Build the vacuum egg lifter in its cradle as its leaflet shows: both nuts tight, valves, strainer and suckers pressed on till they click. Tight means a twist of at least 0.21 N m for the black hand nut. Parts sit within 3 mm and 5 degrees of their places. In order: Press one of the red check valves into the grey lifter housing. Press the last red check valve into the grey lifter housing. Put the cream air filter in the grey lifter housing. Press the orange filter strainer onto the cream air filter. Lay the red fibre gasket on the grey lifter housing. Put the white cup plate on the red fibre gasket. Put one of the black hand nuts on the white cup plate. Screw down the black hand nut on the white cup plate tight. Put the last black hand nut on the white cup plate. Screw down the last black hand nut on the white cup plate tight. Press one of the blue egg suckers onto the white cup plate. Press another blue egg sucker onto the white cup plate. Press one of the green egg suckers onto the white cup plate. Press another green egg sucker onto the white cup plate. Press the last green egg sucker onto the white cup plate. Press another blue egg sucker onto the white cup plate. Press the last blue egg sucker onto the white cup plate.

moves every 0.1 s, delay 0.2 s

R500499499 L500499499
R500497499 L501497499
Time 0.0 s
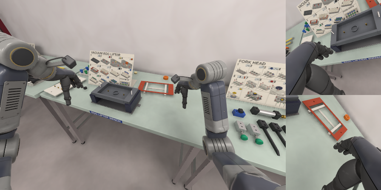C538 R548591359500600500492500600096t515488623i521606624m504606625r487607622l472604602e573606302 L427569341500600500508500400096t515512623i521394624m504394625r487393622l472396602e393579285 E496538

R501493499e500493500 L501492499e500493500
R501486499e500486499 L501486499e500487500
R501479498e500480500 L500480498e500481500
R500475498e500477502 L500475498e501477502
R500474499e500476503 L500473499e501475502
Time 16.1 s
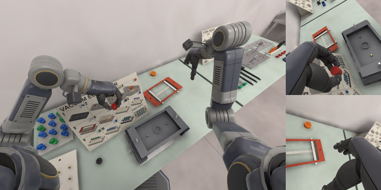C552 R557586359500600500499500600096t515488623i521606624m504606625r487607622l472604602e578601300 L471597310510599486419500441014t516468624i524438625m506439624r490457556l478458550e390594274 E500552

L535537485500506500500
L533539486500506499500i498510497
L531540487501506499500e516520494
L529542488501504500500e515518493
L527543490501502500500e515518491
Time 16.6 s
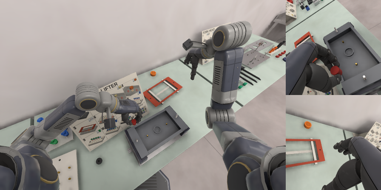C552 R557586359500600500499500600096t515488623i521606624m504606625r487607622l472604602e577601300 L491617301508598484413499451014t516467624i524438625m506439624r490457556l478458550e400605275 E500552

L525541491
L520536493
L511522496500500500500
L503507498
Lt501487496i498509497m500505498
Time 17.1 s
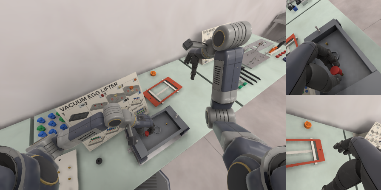C552 R557586359500600500499500600096t515488623i521606624m504606625r487607622l472604602e577601300 L505639296508598484411500455014t516467624i524438625m506439624r490457556l478458550e408615271 E500552

Lt501490497i498507498m500504499
hold
hold
L499500500
hold
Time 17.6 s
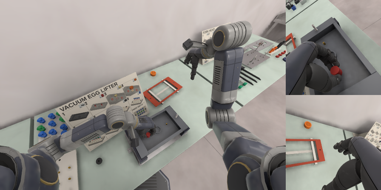C552 R557586359500600500499500600096t515488623i521606624m504606625r487607622l472604602e577601300 L506641296508598484411500455014t516467624i524438625m506438625r490457556l478458550e408615270 E500552

hold
hold
L499502500
L498504501
L498506501
L499507500
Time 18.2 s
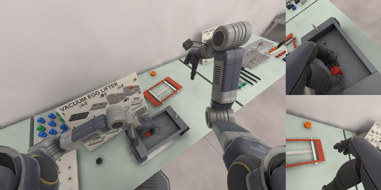C552 R557586359500600500499500600096t515488623i521606624m504606625r487607622l472604602e577601300 L505641297507598484411500455014t516467624i524438625m506438625r490457556l478458550e408615270 E500552

L500508499
L500507499
L499507498t500489497m500505498
L499508498t500487496i498509497m499506497
L499509499t501485495i498510496
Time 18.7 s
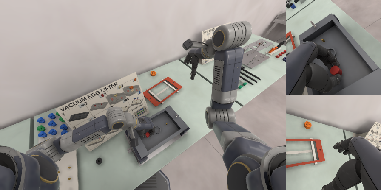C552 R557586359500600500499500600096t515488623i521606624m504606625r487607622l472604602e577601300 L505645297508598484411500455014t516467624i524438625m506438625r490457556l478458550e407616268 E500552

L499510499t501484495m500507498
Lm500506498
hold
L499505499
hold
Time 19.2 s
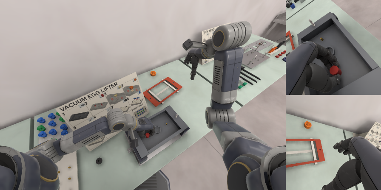C552 R557586359500600500499500600096t515488623i521606624m504606625r487607622l472604602e577601300 L505647297508598484411500455013t515467624i524439624m506439624r490457556l478458550e407616267 E500552

hold
L499502499
L499499499
L499498499
hold
Lt501490497i499507498m501503499
hold
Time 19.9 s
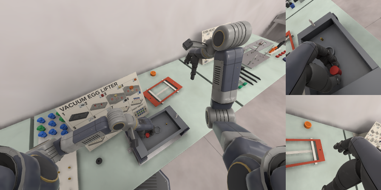C552 R557586359500600500499500600096t515488623i521606624m504606625r487607622l472604602e577601300 L505646297508598484411500455014t515467624i524438624m505439624r490457556l478458550e407616268 E500552

Lt500493498i499505499m500503499
Lt500497499i499502499m499501499
Lt500501500i499500500m499500500
L499500499t500502500i500498500m500498500
Lt500503500i500497500m500497500
Lt500504500i500496500m500496500
Lt500509500i500491500m500490501r500502504l500502504
Lt500508500i500493500m501492501r500501503l500501503
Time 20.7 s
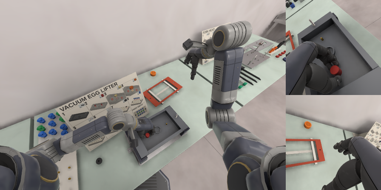C552 R557586359500600500499500600096t515488623i521606624m504606625r487607622l472604602e577601300 L505646297508598484411500455020t515470624i524434625m505436624r490457556l478458550e407616268 E500552

Lt500506500r500502506l501502505
Lr500501504l501501502
L500498499t500503501m500499500r500500504l500500502
L499487499t500504501r500500502l500500502
L495475500r500500502
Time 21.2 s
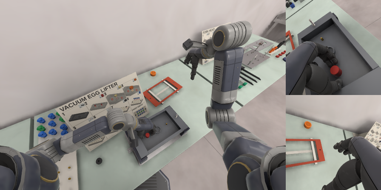C552 R557586359500600500499500600096t515488623i521606624m504606625r487607622l472604602e577601300 L505646297507598484411499455035t515478624i524427625m506427625r490459562l478461556e407616268 E500552

L481470503502500500500t500501500r500500502
L467470506503501501500t500499500r500500502l500500502
L459471508503501502500r500501501
L456473509503500502500r500501501
L456475509503500502500l501500501
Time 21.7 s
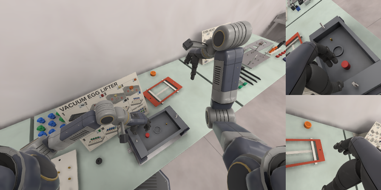C552 R557586359500600500499500600096t515488623i521606624m504606625r487607622l472604602e577601300 L495633299507599487410500456039t515481625i524427625m506426625r490459565l478461558e402612269 E500552

L456476509503501502500
L456476509503501502500e478481481
L455477509503500502500e480481480
L455477510503500502500e483484480
L455477510503501502500e486485482
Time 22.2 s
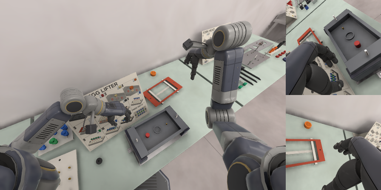C552 R557586359500600500499500600096t515488623i521606624m504606625r487607622l472604602e578601300 L471619305503600493410500456038t515480625i524427625m506426625r490460566l479461560e389602259 E500552

L455478510503501502500e489485484
L457479509503500502500e490486486
L462481508e491487490
L468484507501500501500
L482491504
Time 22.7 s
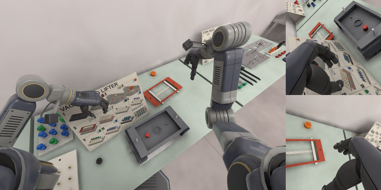C552 R557586359500600500499500600096t515488623i521606624m504606625r487607622l472604602e578601300 L447607310501600499410500456038t515480625i524427625m506426625r490460566l479461560e382594248 E500552

hold
L500499499
hold
hold
B498496506
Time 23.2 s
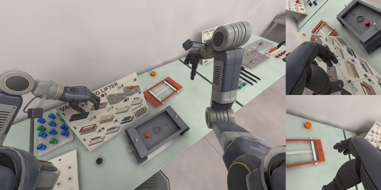C552 R557586359500600500499500600096t515488623i521606624m504606625r487607622l472604602e578601300 L440604312500600500410500456038t515480625i524427625m506426625r490460566l479461560e381591246 E500552

L501500499 B494490516
B489483528
B485477539
B482471549
B480465557
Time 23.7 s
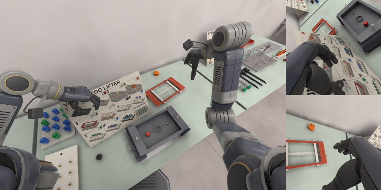C552 R557586358500600500499500600096t515488623i521606624m504606625r487607622l472604602e579601299 L440605311500600500410500456038t515480625i524427625m506426625r490460566l479461560e381591248 E500552

B477460564
B476456570
B474454575
B474453578
B473452578
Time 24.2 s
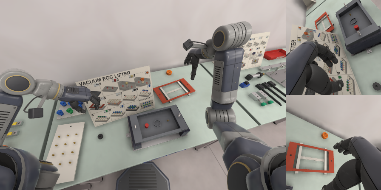C552 R557586359500600500499500600096t515488623i521606624m504606625r487607622l472604602e578601300 L440604312500600500410500456038t515480625i524427625m506426625r490460566l479461560e381591247 E500552

B474453576
B474455574
B476458569
B478461563
B481466555
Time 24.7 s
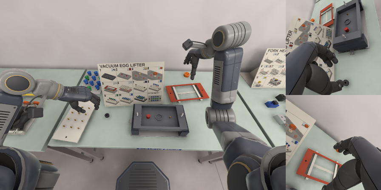C552 R557586359500600500499500600096t515488623i521606624m504606625r487607622l472604602e577601300 L440604312500600500410500456038t515480625i524427625m506426625r490460566l479461560e379591252 E500552

B484472546
B487479535
B491486524
B495493513
B499496507
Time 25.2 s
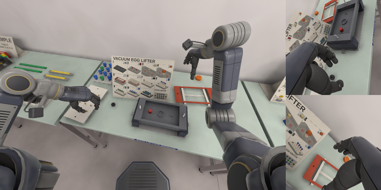C552 R556586360500600500499500600096t515488623i521606624m504606625r487607622l472604602e577601301 L439604313500600500410500456038t515480625i524427625m506426625r490460566l479461560e380591247 E500552

B501493510
B502485521
B502477533
B503469544
B504463553
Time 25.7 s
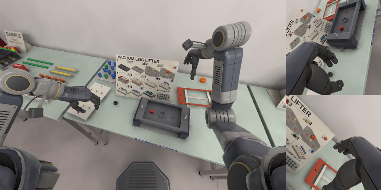C552 R557586359501600500499500600096t515488623i521606624m504606625r487607622l472604602e579601299 L440605312500600500410500456038t515480625i524427625m506426625r490460566l479461560e381591248 E500552

B506458561
B507453567
B507450573
B508448576
B508447577
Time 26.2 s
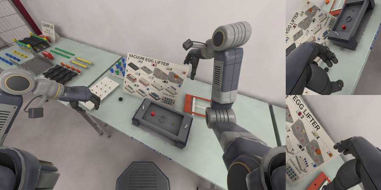C552 R557586359500600500499500600096t515488623i521606624m504606625r487607622l472604602e577601298 L440604312500600500410500456038t515480625i524427625m506426625r490460566l479461560e379591250 E500552

B508447577
B508448576
B508451572
B507455566
B505460558
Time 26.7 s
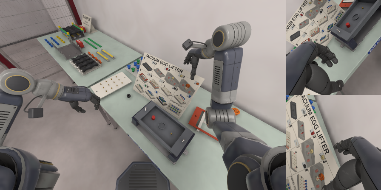C552 R557586359500600500499500600096t515488623i521606624m504606625r487607622l472604602e577601298 L440604312500600500410500456038t515480625i524427625m506426625r490460566l479461560e378591250 E500552

B504465550
B503472541
B502479530
B501487519
hold
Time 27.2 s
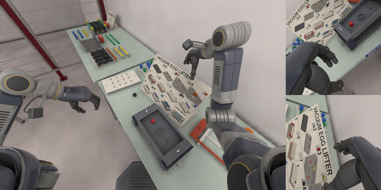C552 R556586359500600500499500600096t515488623i521606624m504606625r487607622l472604602e577601299 L439604312500600500410500456038t515480625i524427625m506426625r490460566l479461560e379591248 E500552

hold
hold
hold
hold
hold
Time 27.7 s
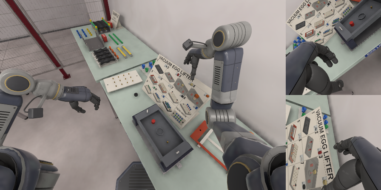C552 R557586359500600500499500600096t515488623i521606624m504606625r487607622l472604602e578601300 L440604312500600500410500456038t515480625i524427625m506426625r490460566l479461560e381591246 E500552

hold
hold
hold
hold
R501499501500499500500
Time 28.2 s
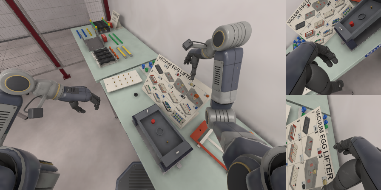C552 R557586359500600500499500600096t515488623i521606624m504606625r487607622l472604602e578601300 L440604312500600500410500456038t515480625i524427625m506426625r490460566l479461560e381591246 E500552

R501499508500497500500e508494501
R502500516500494499500e518488500
R506501523500492500500e525482499
R511503527499492501500e531477497
R519507529499494503500e536473494
